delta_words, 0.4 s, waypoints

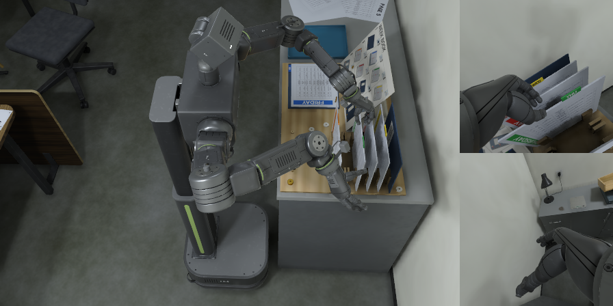R 274 1073 599, 84 53 14, -10 41 -91, 81, tips 13 -10 103, 18 89 104, 3 90 105, -11 90 102, -24 88 86. L 391 1358 1045, -3 97 -24, -100 -1 9, 13, tips 13 -26 105, 17 -52 105, 3 -53 105, -10 -53 103, -23 -54 91. Base. Camera 1624, -7 82 57, 100 8 0

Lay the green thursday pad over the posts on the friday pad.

R left 1 away 1 L down 71 near 18 ccw 1 close 1i500500500m500500500r500500500l500501500 B500500500
